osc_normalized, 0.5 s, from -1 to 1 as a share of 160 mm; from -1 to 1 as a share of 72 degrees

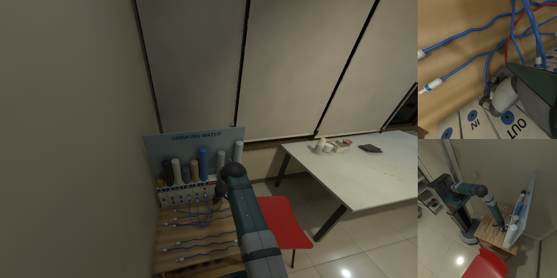R 641 -61 830, 47 -58 -66, -1 75 -66, 0, tips 19 37 104, 20 52 106, 7 45 63. Camera 24 156 1775, 83 -16 -54, -19 -98 0

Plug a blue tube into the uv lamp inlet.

[-0.088, 0.006, -0.019, 0.000, 0.000, 0.000, 1.00, -0.003, -0.013, 0.010, -0.002, 0.014, 0.011, 0.000, 0.000, 0.007]
